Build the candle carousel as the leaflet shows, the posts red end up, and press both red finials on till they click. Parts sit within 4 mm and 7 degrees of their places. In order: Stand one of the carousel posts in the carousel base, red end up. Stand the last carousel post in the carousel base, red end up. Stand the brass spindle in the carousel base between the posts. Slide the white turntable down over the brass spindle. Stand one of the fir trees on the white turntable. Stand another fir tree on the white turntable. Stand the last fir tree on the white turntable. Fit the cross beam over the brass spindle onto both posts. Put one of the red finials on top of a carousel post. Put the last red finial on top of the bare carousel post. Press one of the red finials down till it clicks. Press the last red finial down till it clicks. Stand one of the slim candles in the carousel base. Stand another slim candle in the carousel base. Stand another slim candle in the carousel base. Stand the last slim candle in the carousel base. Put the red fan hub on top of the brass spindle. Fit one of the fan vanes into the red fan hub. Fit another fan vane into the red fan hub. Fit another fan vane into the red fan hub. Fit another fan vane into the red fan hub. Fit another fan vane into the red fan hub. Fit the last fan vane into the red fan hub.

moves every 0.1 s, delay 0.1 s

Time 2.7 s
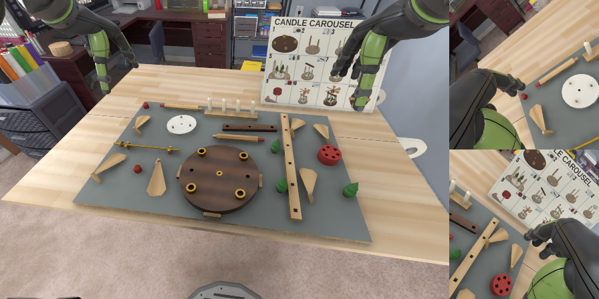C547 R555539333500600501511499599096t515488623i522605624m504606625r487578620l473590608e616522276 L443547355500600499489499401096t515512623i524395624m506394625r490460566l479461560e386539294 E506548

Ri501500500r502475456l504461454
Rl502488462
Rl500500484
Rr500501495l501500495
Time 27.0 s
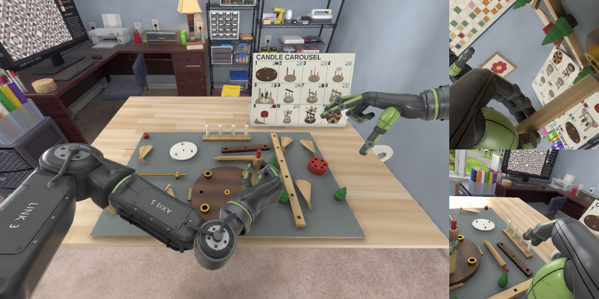C541 R569562343445583497440463571096t515488623i524605624m506606625r490540566l479539560e630553260 L522586334499501600400495499015t515472625i523442625m507442626r490457556l478458551e429564312 E500542

L499508499
L499507499
hold
L499502498t504486496m499507497
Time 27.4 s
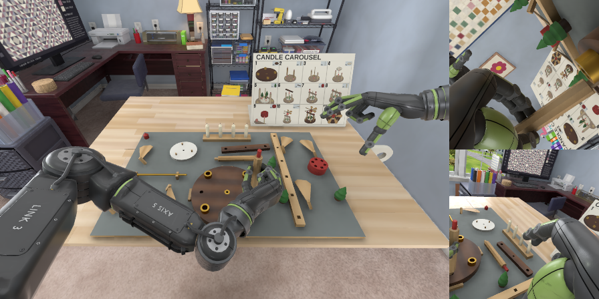C541 R569562343445583497440463571096t515488623i524605624m506606625r490540566l479539560e630553260 L522588334499501600400495499015t514471625i523442625m507442626r490457556l478458551e429566311 E500542

hold
hold
L498496499e502494501
L498493499
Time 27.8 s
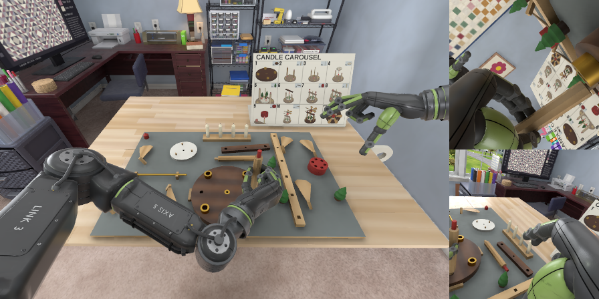C541 R569562343445583497440463571096t515488623i524605624m506606625r490540566l479539560e630553260 L522589334499501600400495499014t516471625i523442625m507442626r490457556l478458551e429566311 E500542

L499494499
hold
L499498499t500486496
hold
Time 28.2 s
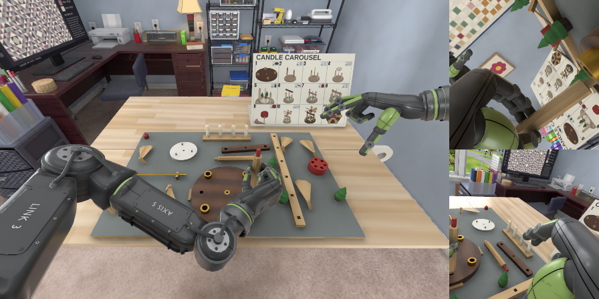C541 R569562343445583497440463571096t515488623i524605624m506606625r490540566l479539560e630553260 L522588334499502600400495499014t517472625i523442625m507443626r490457556l478458551e429564312 E500542

L499497499
L498490501500498497500
L496482504500496494500
L494480508500494489500
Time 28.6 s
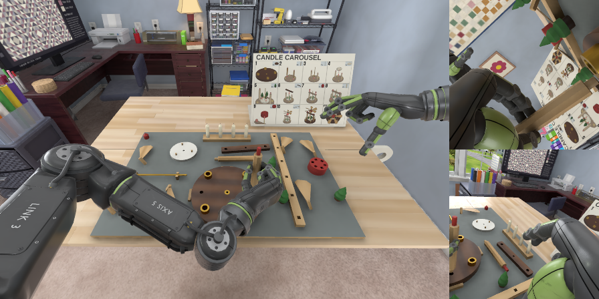C541 R569562343445583497440463571096t515488623i524605624m506606625r490540566l479539560e630553260 L521586334498502600400496498014t516472625i523442625m507442626r490457556l478458551e429564312 E500542

L492481512499492486500
L492482513499491484500e503507499
L492482513499490484500e505506500
L492482513499491484500e505507499
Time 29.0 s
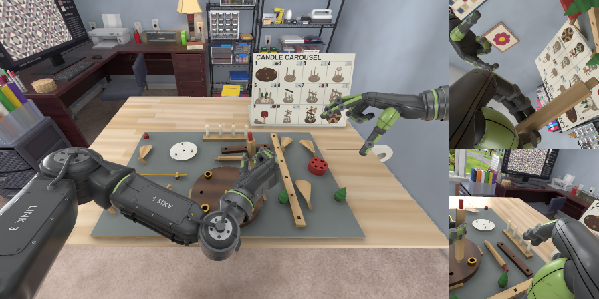C541 R569562343445583497440463571096t515488623i524605624m506606625r490540566l479539560e631553260 L518578339488505599402516487014t516472625i523442625m507442626r490457556l478458551e429566311 E500542

L492482513500491484500e506508499
L491483512500491484500e505506500
L490483512499491484500e505505500
L489484513499490484500
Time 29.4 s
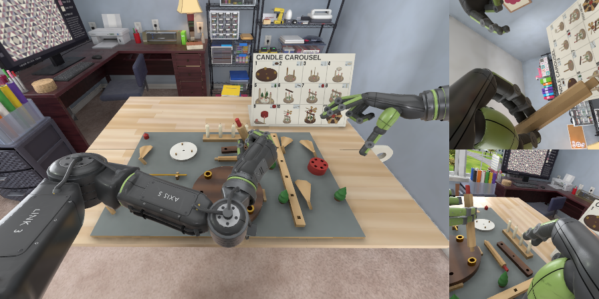C541 R569562343445583497440463571096t515488623i524605624m506606625r490540566l479539560e630553260 L515571346475511596412538473014t516472625i523442625m507442626r490457556l478458551e431569311 E500542

L488486513499490485500t499486496
L486487512499490485500
L485489512499490485500
L484490512499490485500
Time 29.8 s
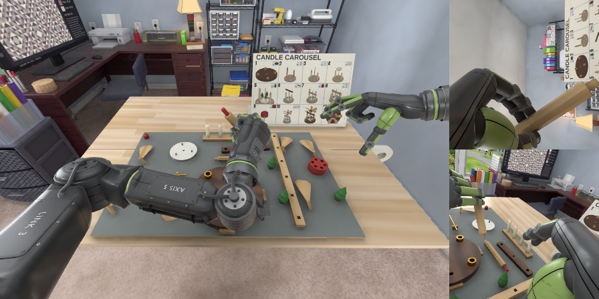C541 R569562343445583497440463571096t515488623i524605624m506606625r490540566l479539560e630553260 L509565352465520591428557460014t515472625i523442625m507442626r490457556l478458551e433572311 E500542

L482491512499490485500
L481492512498490485500
L480493511498490485500e503501500
L480494511498489485500
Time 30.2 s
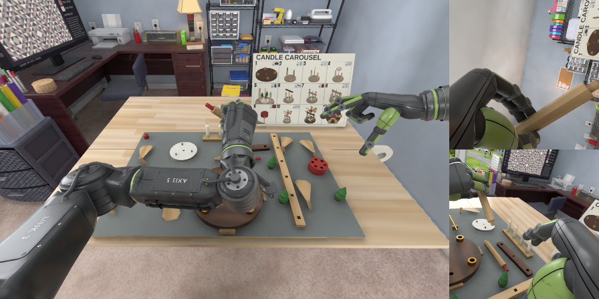C541 R569562343445583497440463571096t515488623i524605624m506606625r490540566l479539560e630553260 L502562357457531585450570449014t515472625i523442625m507442626r490457556l478458551e434575310 E500542

L479494512499489485500
L479496511499490485500
L479497511498490485500
L478498511498489486500
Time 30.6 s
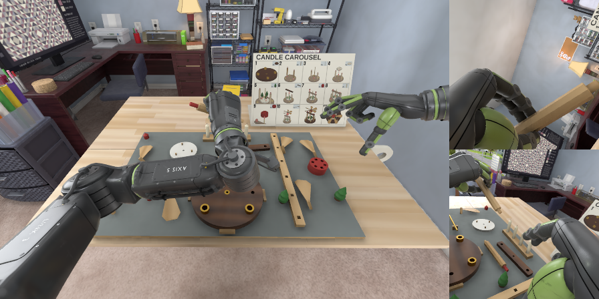C541 R569562343445583497440463571096t515488623i524605624m506606625r490540566l479539560e630553259 L493560363453544576476577441014t515472625i523442625m507442626r490457556l478458551e435576309 E500542

L478500510498488486500
L478503509498488486500
L478505509497488486500
L477507509497488486500t501486497i500506498e502503499
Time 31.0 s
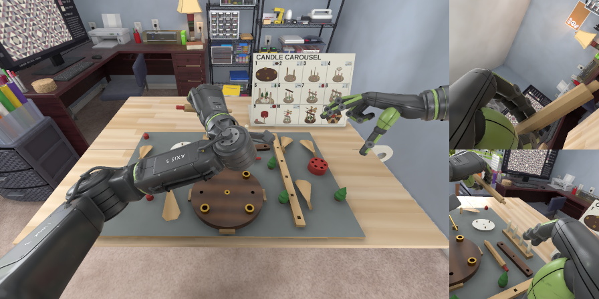C541 R569562343445583497440463571096t515488623i524605624m506606625r490540566l479539560e630553259 L484562367452558566504577436014t515472625i523442625m507442626r490457556l478458551e436579309 E500542

L477508508497488487500
L477510508497488487500
L477512507497488487500
L477513507497488487500
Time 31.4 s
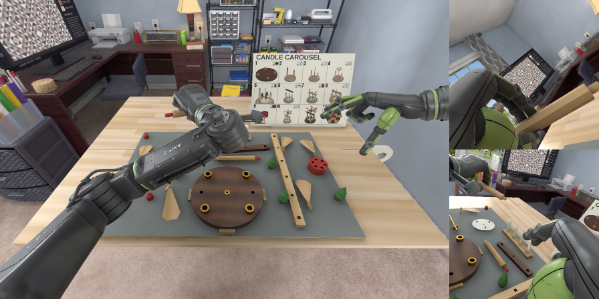C541 R569562343445583497440463571096t515488623i524605624m506606625r490540566l479539560e631553259 L474566371454571554532570436015t515472625i524443625m507442626r490457556l478458551e437581308 E500542

L476512507497487487500e509512495
L477513507497487488500e514516493
L478515506496487488500e515514494
L479517504496487488500e515512494
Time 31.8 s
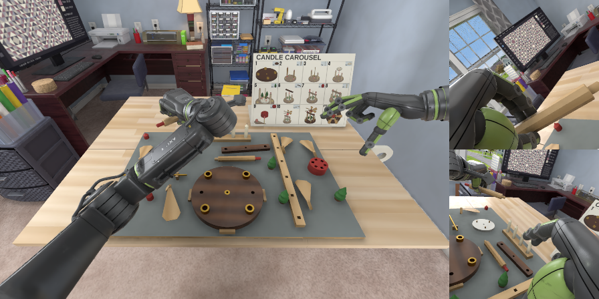C541 R569562343445583497440463571096t515488623i524605624m506606625r490540566l479539560e631553259 L464573374460582542557558441015t515472625i524443625m507442626r490457556l478458551e440586306 E500542

L480519502496487489500t502486496m499507497e516511494
L481520501496487489500e517509494
L482522500495486489500e518508495
L483523499495486490500e518506495
